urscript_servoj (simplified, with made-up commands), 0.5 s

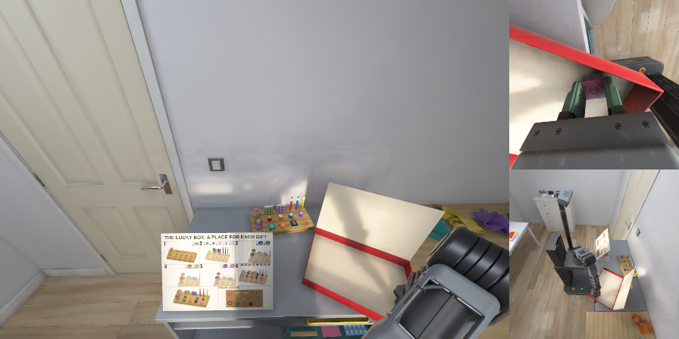R joints 58 47 109 -18 15 45, 285 -390 30, 1 -18 -98, -100 -6 0, 32. Torso joints 578. Base. Camera 29 167 808, 85 1 -53, 1 -100 0
servoj([1.0127, 0.8184, 1.9109, -0.3129, 0.2680, 0.7939])
rq_move(168)
set_torso([0.578])
set_base([0.000, 0.000, 0.0000])

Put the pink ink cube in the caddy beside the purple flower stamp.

servoj([1.0111, 0.6937, 1.9472, -0.2395, 0.3534, 0.7182])
rq_move(181)
